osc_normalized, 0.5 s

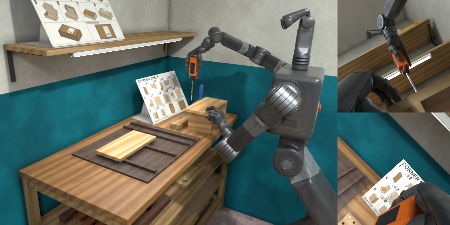R 571 -226 372, 2 0 -100, 99 16 2, 36, tips 15 21 124, 21 72 126, 4 72 126, -12 69 122, -28 88 110. L 441 -180 143, 98 -22 2, 2 -1 -100, 27, tips 15 -26 124, 24 -67 126, 6 -68 125, -10 -40 66, -22 -39 60. Base. Camera -105 1272 689, 45 -83 -34, -87 -49 3

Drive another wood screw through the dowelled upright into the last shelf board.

[-0.387, 0.069, -0.057, -0.014, 0.005, -0.001, 0.56, 0.000, 0.000, 0.000, 0.000, 0.000, 0.000, 0.000, 0.000, 0.000, 0.000, 0.000, 0.000, 0.000, 0.000, 0.000, -0.002, 0.000, 0.001, 0.000, 0.000, 0.000, 0.46, 0.000, 0.000, 0.000, 0.000, 0.000, 0.000, 0.000, 0.000, 0.000, 0.000, 0.000, 0.000, 0.000, 0.000, 0.000, 0.000, 0.000, 0.000]
